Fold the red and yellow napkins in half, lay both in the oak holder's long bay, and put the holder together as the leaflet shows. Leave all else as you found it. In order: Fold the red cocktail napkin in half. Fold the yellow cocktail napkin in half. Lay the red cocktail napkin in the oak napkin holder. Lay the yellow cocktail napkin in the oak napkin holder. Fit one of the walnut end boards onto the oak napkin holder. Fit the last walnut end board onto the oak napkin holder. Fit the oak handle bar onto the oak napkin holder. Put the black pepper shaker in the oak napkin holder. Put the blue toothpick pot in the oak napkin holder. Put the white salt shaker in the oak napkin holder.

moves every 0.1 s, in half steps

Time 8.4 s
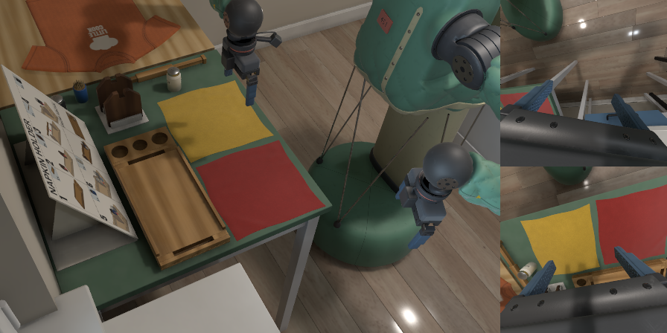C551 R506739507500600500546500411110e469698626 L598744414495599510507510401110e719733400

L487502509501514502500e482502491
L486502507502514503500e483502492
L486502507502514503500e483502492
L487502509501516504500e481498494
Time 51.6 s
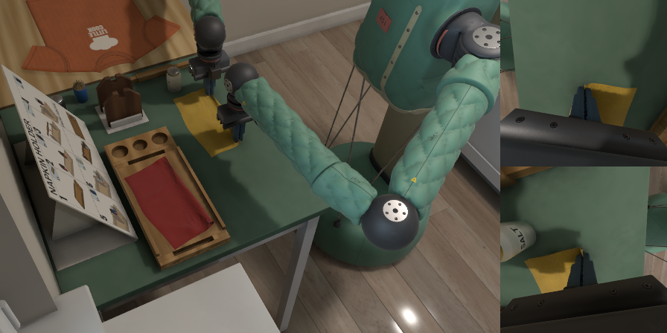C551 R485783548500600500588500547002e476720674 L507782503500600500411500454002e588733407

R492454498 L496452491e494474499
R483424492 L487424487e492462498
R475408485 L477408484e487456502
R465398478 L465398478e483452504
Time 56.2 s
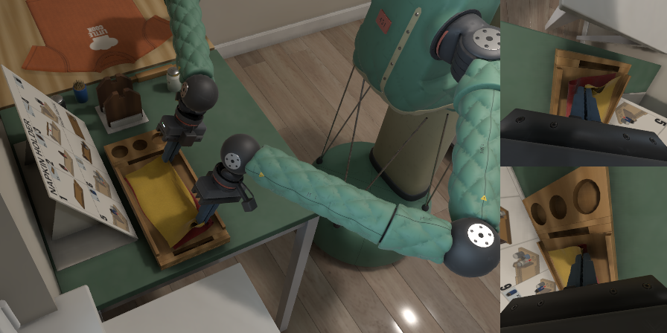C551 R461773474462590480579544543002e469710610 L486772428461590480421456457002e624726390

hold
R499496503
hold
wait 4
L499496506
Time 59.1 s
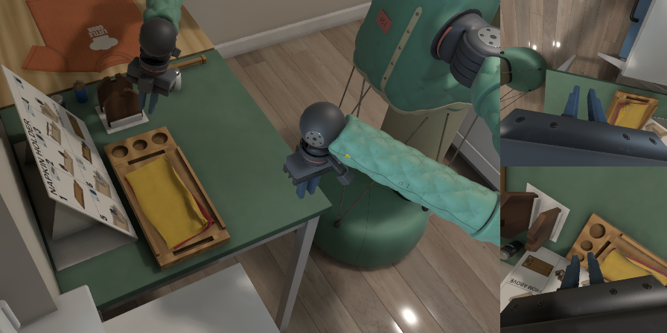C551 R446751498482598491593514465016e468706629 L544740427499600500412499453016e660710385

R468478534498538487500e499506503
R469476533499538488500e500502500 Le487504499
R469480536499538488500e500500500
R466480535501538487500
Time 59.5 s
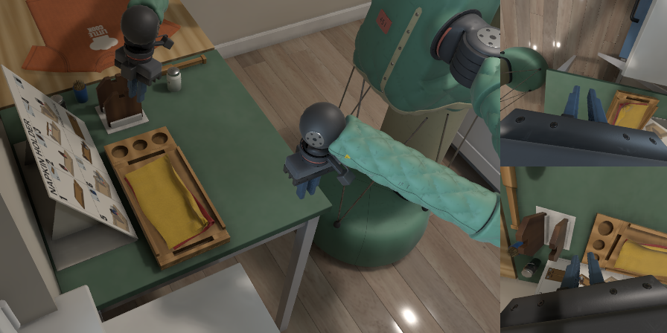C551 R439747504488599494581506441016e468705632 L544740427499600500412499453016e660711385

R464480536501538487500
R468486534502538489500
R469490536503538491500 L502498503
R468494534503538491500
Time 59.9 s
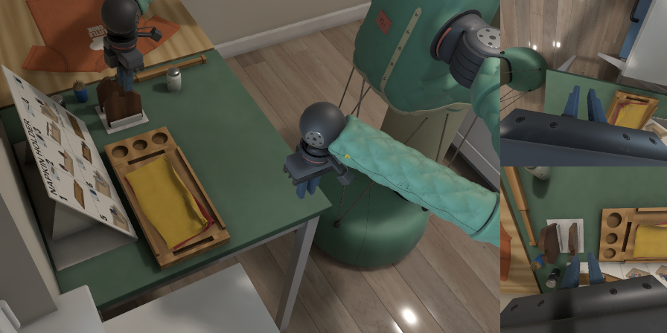C551 R433745510495600498565502424016e468705634 L544740427499600500412499453016e660711385

R471498532503536491500
R476510526503528493500
R485518517502518496500
R494514509
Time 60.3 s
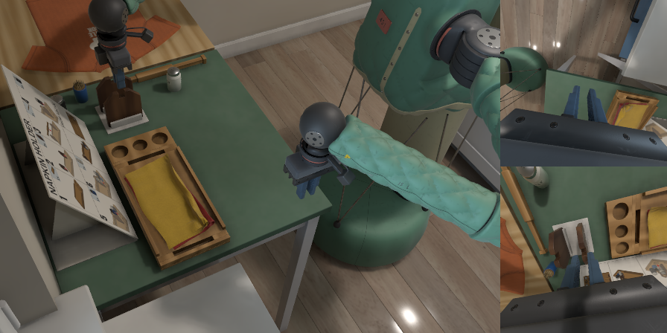C551 R428748515500600500547500412016e468706635 L544740427499600500412499453016e660711385

R499504506
R502498503500500500500
hold
hold
R501514502500500500520e499508484
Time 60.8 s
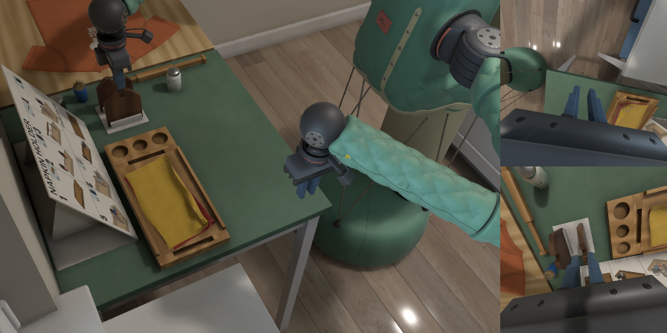C551 R428748516500600500547500412016e468707635 L544740427499600500412499453016e660711385

R502534499e499516484
R501556502498500501500e498532489
R501568502e498540489
R501570504e499536491
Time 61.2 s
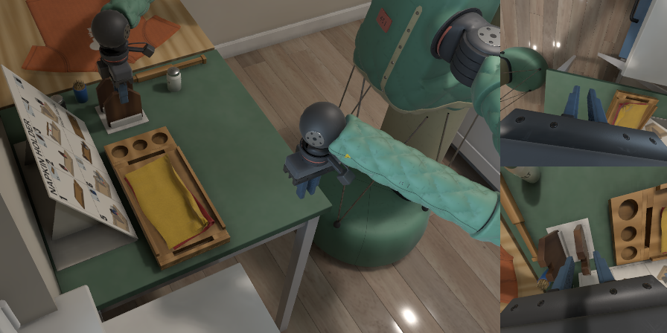C551 R428760515500600500547500412036e468711636 L544740427499600500412499453016e661710385

R502566503
R501548502
R501534502
R501518502
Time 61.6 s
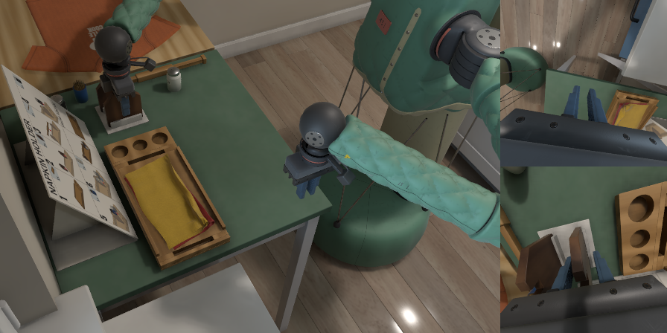C551 R428770515500600500547500412036e468716636 L544740427499600500412499453016e660711385

R501506504
hold
hold
R501496502500500500464
hold
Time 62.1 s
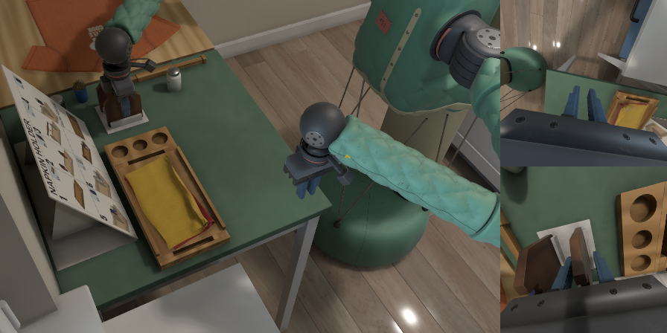C551 R428771515500600500547500412036e468717636 L544740427499600500412499453016e660711385

hold
hold
hold
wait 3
R501476502
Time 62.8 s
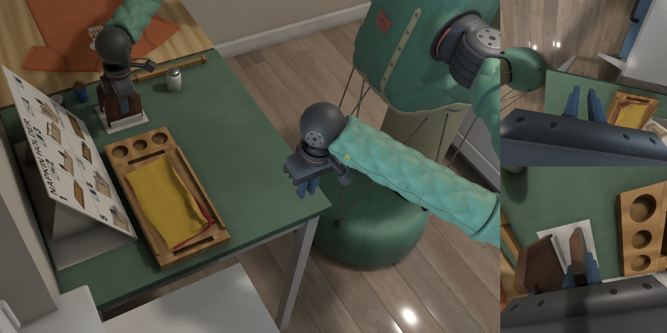C551 R428771515500600500547500412012e468717636 L544740427499600500412499453016e660711385

R501448502
R503414501e498468482
R507400496e499458477 Le488498501
R520402469e499456452
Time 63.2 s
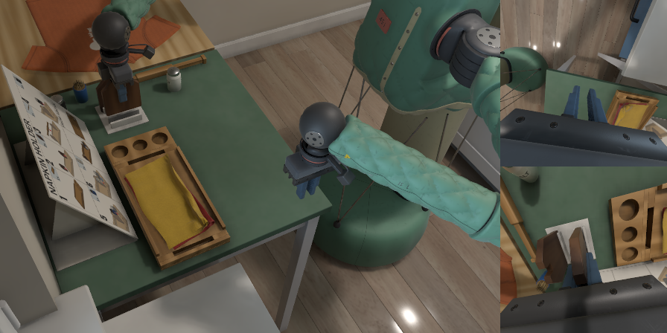C551 R428756515499600500547500412012e468710635 L544740427499600500412499453016e661710385

R536426439
R548446414
R549456409
R554464408e507486401
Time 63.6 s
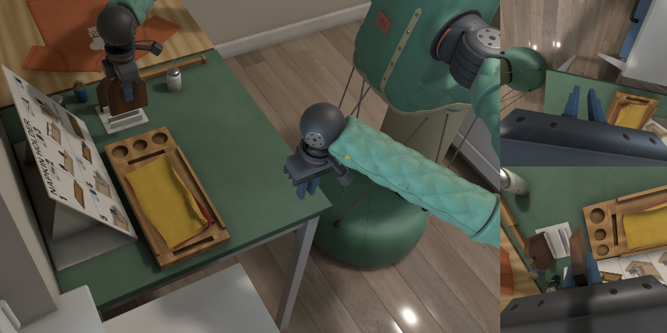C551 R437744499500600500547501412012e468704621 L544740427499600500412500453016e660711385

R555466410e511482403
R557464406
R554468405
R554470405
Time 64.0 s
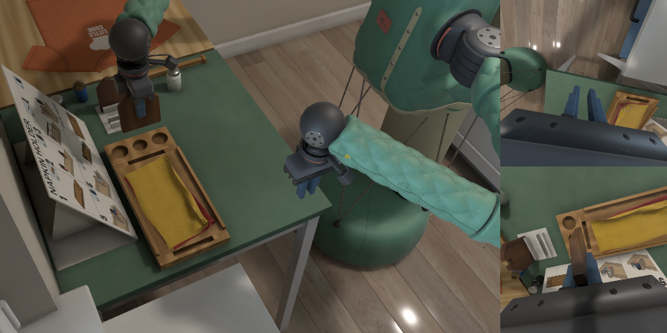C551 R447738479500600500547500412012e471700603 L544740427499600500412499453016e660711385

R554470405e528488396
R554472405e533484393
R554474408e538486392
R555478407e543494389
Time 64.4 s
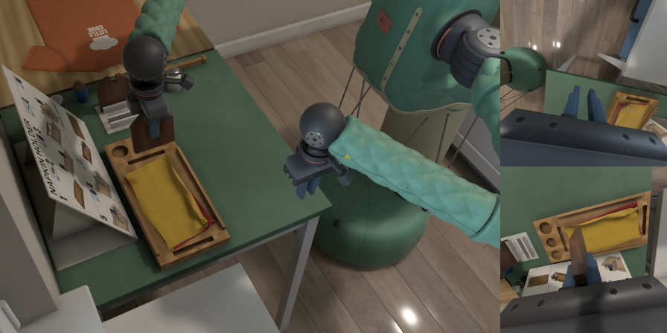C551 R458733458500600500547500412012e477696583 L544740427499600500412499453016e660711385

R555478407e548496385
R554484405e554498391
R557492403e561500386
R554502405e566506390
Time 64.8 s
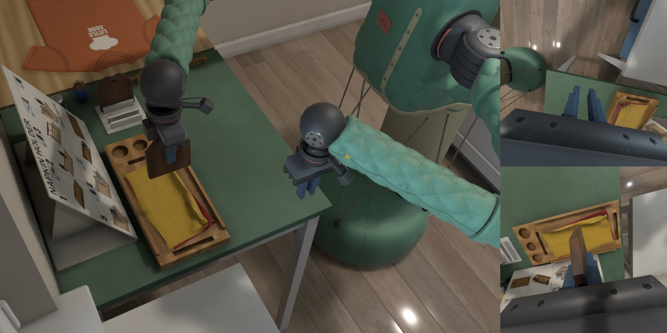C551 R468730440500600500547500412012e486694563 L544740427499600500412499453016e660711385

R555512407e571512387
R551532412e572522393
R546554422
R534574443
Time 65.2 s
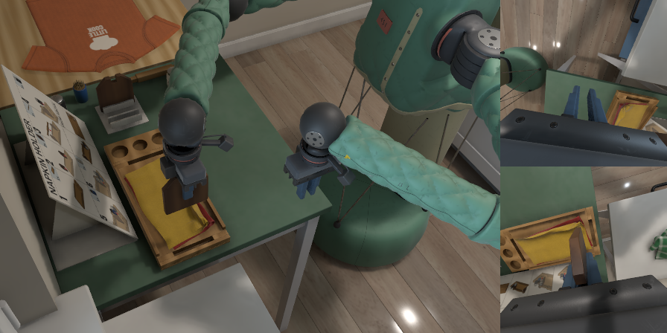C551 R480737419500600501547501412012e498696544 L544740427499600500412499453016e660711385

R521586467
R510578486
R505554497e519536475
R504526502
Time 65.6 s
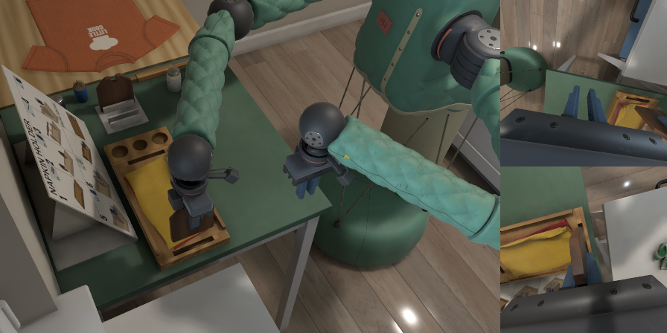C551 R482753414500600500547500412012e500705540 L544740427499600500412499453016e659711385

R504504502
R502496503
hold
hold
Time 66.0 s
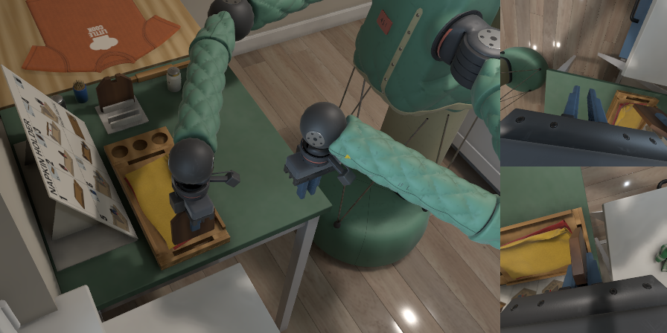C551 R483755413499600500547500412012e500705540 L544740427499600500412499453016e660711385

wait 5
R502496503
hold
hold
R502518503
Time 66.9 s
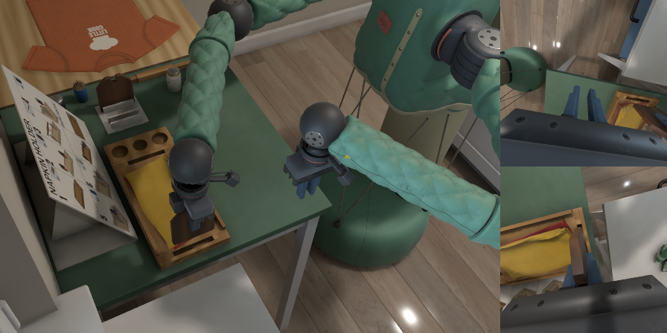C551 R483755413500600500547500412012e500705540 L544740427499600500412499453016e660711385

R502540503
R502550503
R502544503
R502530503
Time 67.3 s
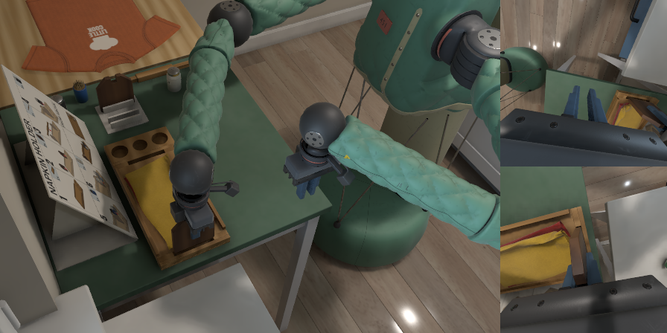C551 R483764413500600500547500412012e500711540 L544740427499600500412499453016e660711385

R502522503
R501516504
R502514503e518512480 Le496506501
R502514503
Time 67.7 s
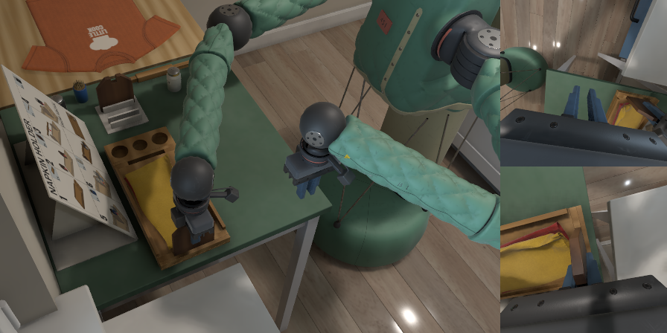C551 R483768413499600500547500412012e500713540 L544740427499600500412499453016e660711385

R502508503
hold
hold
R502500503500500500524
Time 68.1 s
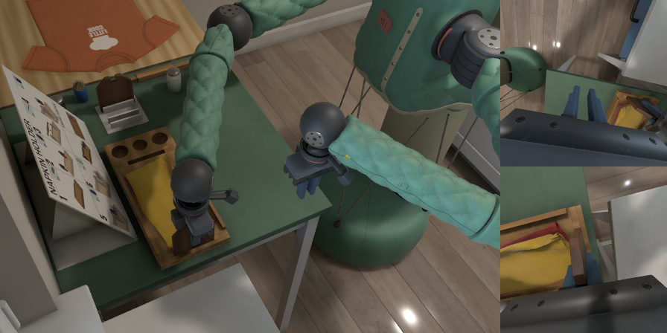C551 R483770413499600500547500412012e500713540 L544740427499600500412499453016e660711385

hold
hold
hold
hold
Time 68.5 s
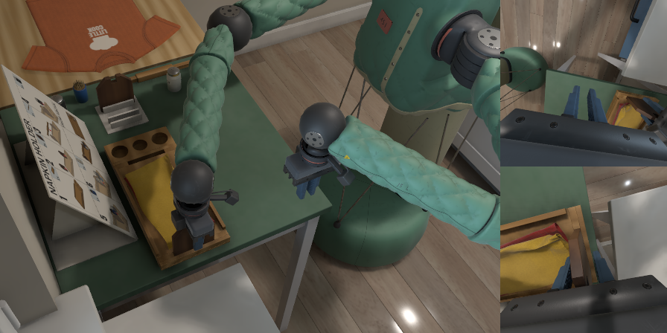C551 R483770413500600500547500412036e500714540 L544740427499600500412499453016e660711385

hold
hold
hold
hold
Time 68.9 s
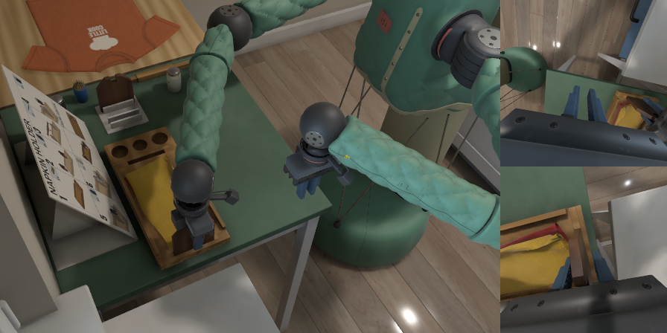C551 R483770413499600500547500412036e500714540 L544740427499600500412499453016e660711385

R502476503
R502450503
R501418504
R498400508e518456483
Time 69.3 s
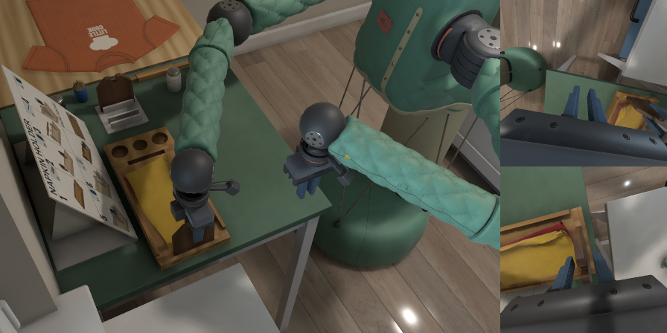C551 R483759413499600500547500412036e500710540 L544740427499600500412499453016e660711385

R492390520e509450492
R483398538e496456508
R468418560e478466535
R457438580 Le496502501
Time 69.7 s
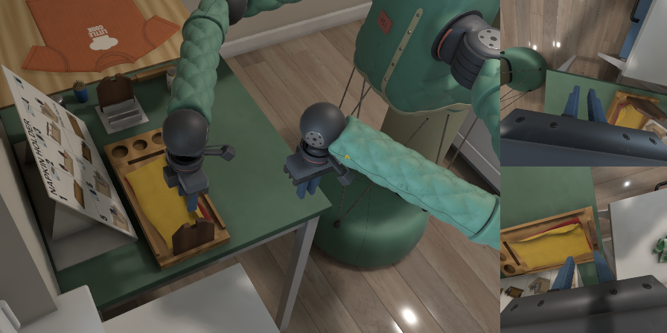C551 R480742420499600500547500412036e496699546 L544740427499600500412499453016e659711385

R449456593
R452470596
R449480600
R451488599e459508571
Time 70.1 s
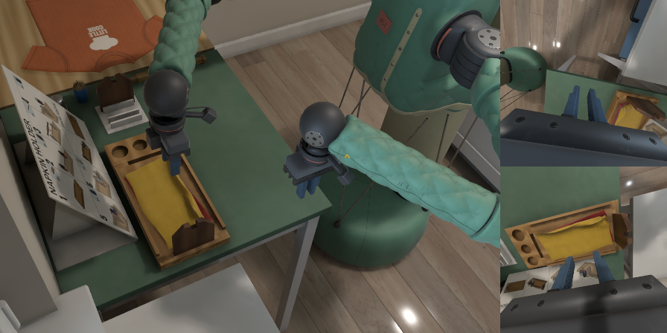C551 R468735442499600500547500412036e484697565 L544740427499600500412499453016e660710385

R446494602e461506577
R449498600
R446500602
R448502601
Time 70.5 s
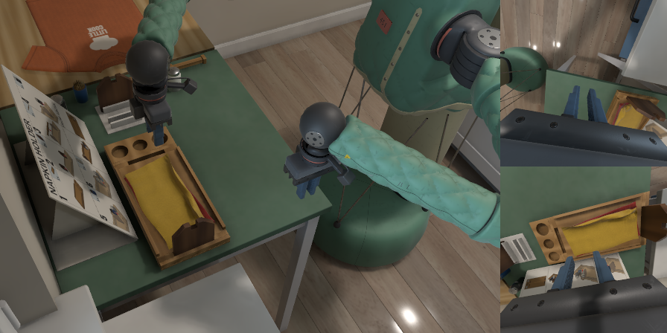C551 R457735462499600499547500412036e476698585 L544740427499600500412499453016e660710385

R448504598e476514572
R448508601e479512575
R448508601e481516576
R449508603e484518576
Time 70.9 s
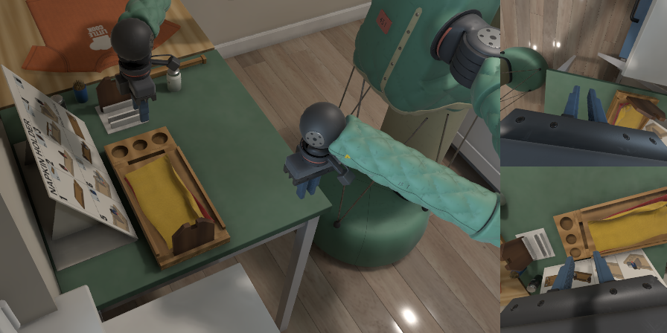C551 R446738482499600500547500412036e471699604 L544740427499600500412499453016e660710385

R448508601e487516574
R446510602e490518570
R448510598e493518568
R448510601e495518567
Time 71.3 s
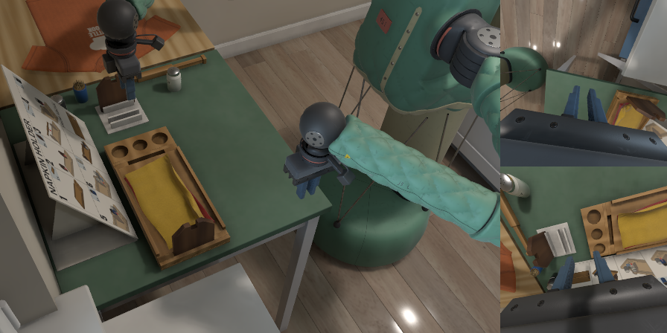C551 R435740502499600500547500412036e468702622 L544740427499600500412499453016e660710385

R449510600e498512569
R448514598
R450514594
R454518589
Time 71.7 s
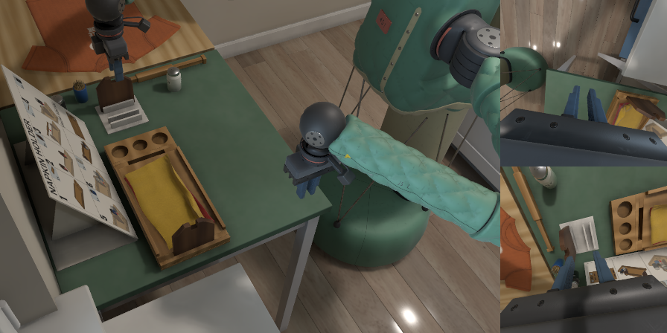C551 R425743522499600500547500412036e469704639 L544740427499600500412499453016e661710385

R465522570
R479524543
R491514518
hold
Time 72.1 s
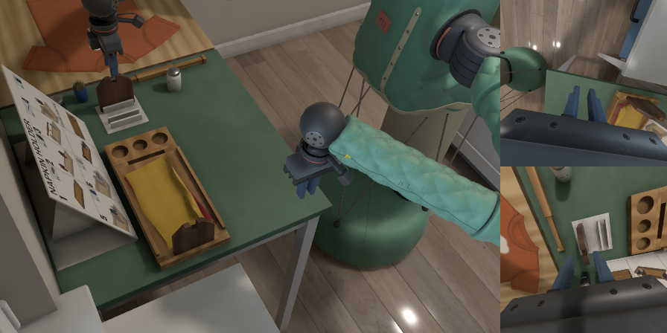C551 R421748530500600500547500412036e469707646 L544740427499600500412499453016e661710385

R501498502
hold
hold
hold
hold
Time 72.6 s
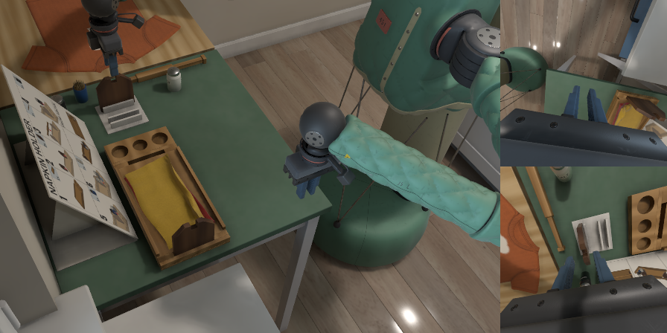C551 R421748530500600500547500412036e469707646 L544740427499600500412499453016e661710385

R500498500e498496482
Re498496482
hold
R502498503
hold
